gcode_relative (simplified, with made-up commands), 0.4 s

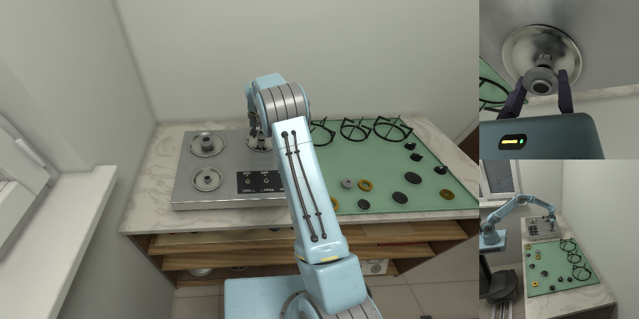R 693 79 968, -1 0 -100, 0 100 0, 49. Base. Camera 19 180 1542, 68 -4 -73, -5 -100 0

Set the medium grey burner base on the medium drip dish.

G91 G1 X0.2 Y-0.5 Z-15.4 A0.0 B0.0 C0.0 S39.7
